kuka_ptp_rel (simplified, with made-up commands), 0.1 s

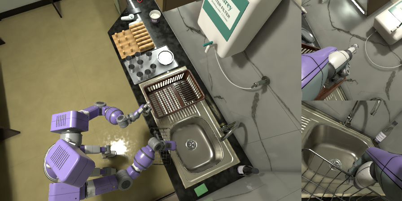R joints 84 -1 -52 60 13 -77 53, 667 32 925, 5 1 -100, 99 -13 4, 0, tips 15 43 124, 24 52 126, 6 50 124, -10 41 59. L joints 40 34 -21 129 149 65 -36, 570 233 1139, 95 -32 5, -32 -95 -5, 0, tips 65 -95 80, 22 -40 60, 5 -39 60, -12 -37 51. Torso joints 448. Base. Camera 539 -118 2293, 1 35 -94, 100 -9 -2

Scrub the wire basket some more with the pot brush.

R: PTP_REL {A1 0.17, A2 0.30, A3 0.07, A4 -0.20, A5 2.10, A6 1.91, A7 -4.10}
R: SET_ring({ring_x 0.0, ring_y 0.2, ring_z -1.7})
